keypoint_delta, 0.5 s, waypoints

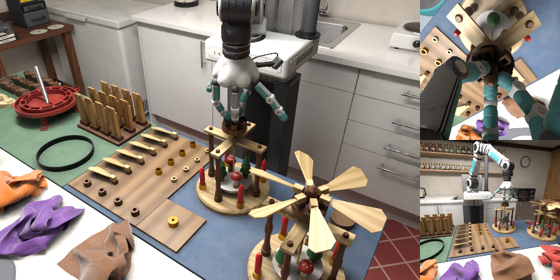R 52 418 715, 1 100 3, -65 3 -76, 13, tips 0 -13 147, 112 -36 129, 10 12 146, -8 13 147, -112 -36 129. Base. Camera 1509, -1 57 82, 100 2 0

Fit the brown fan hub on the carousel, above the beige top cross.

R500500500530499534470501465t500461505i500500500m505507500r486518505l522507515 B500500500
